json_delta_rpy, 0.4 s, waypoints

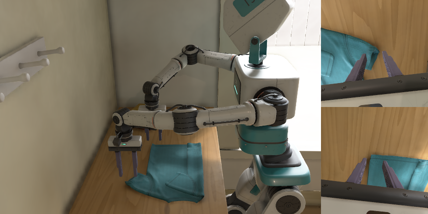R 516 -145 56, -1 0 -100, -100 1 1, 50. L 594 160 56, -1 0 -100, 100 0 -1, 50. Base. Camera 329 1361 887, 9 -91 -40, -100 -8 -4

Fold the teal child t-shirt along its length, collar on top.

{"right": {"position": {"x": 1.3, "y": -0.4, "z": -11.6}, "rotation": {"roll": -0.2, "pitch": 1.0, "yaw": 0.0}, "grip": 0.33}, "left": {"position": {"x": 1.2, "y": -1.1, "z": -12.3}, "rotation": {"roll": 0.0, "pitch": -0.1, "yaw": 0.0}, "grip": 0.34}, "base": {"forward": -0.2, "left": 0.0, "turn_left": 0.0}}
